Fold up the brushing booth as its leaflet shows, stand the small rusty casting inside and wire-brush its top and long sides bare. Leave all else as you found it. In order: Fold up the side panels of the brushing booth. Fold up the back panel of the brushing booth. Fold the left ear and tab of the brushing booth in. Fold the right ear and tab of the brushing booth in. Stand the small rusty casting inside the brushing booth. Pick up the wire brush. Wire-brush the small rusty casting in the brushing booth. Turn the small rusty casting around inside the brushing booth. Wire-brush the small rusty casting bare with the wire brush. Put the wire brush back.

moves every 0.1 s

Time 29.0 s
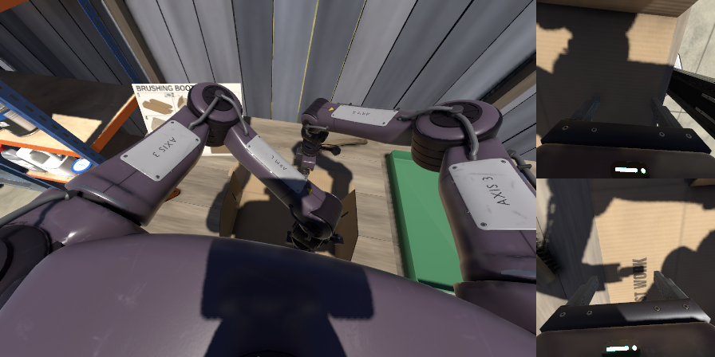C560 R536661350499600494482494402100e571554298 L522661275500600500482500402090e472558316

R501511499 L500511500
R501515499 L500513500
R500515499 L500512500
R499511499 L500508499
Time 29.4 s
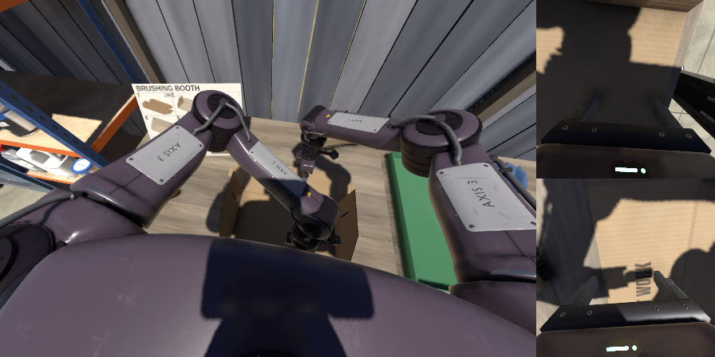C560 R536668350499600494482494402100e569558298 L522667275500600500482500402090e472562316

R499508498 L500505498
R499504497 L499504498
R499502496 L499503499
R499501494
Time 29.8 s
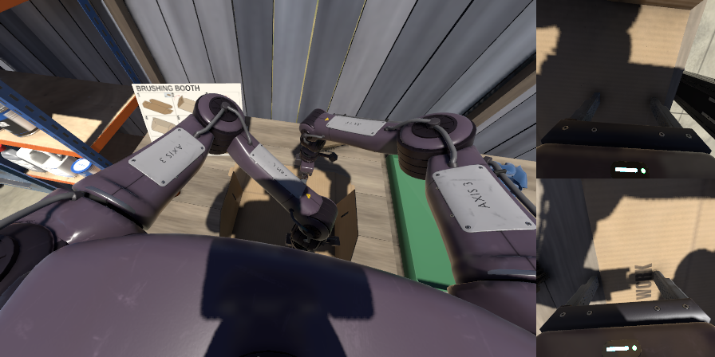C560 R536670349499600495482495402101e568560298 L523669275500600500482500402090e473563315

R499500492e502499500
R499500492e500498501 Le501497500
R499500493 L499500499
L499503499
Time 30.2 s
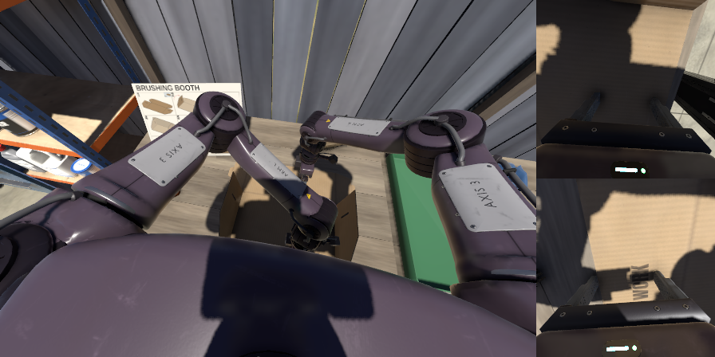C560 R536669347499600495482495402101e570558298 L522669275500600500482500402090e473562315

L500506499
L500507499
L500509499
R499500497 L500510499
